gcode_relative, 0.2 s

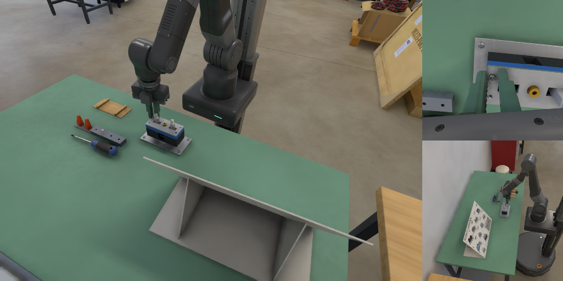R 377 -106 91, 1 0 -100, -23 97 0, 13. Base. Camera 852 330 612, -64 -28 -71, -46 88 7

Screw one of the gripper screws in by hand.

G91 G1 X0.0 Y0.0 Z0.0 A0.0 B0.0 C6.6 S22.9
